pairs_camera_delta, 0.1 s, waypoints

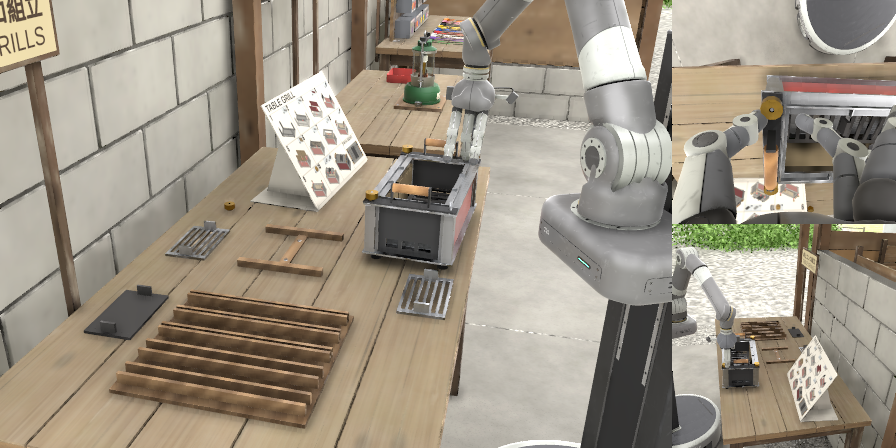R 323 -180 1735, -3 93 36, -31 34 -89, 35, tips 0 -33 177, 30 125 157, 0 25 178, -30 122 159. Base. Camera 724, 1 -91 -41

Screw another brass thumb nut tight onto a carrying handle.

position x=+20 y=+3 z=-6 rotation rx=-0.7 ry=+0.3 rz=-0.3 grip=-11 thumb thumb_x=+0 thumb_y=+5 thumb_z=-1 index index_x=+0 index_y=+0 index_z=+0 middle middle_x=+0 middle_y=+2 middle_z=+1 ring ring_x=+0 ring_y=+4 ring_z=-4 | base forward=+0 left=+0 turn_left=+0.0
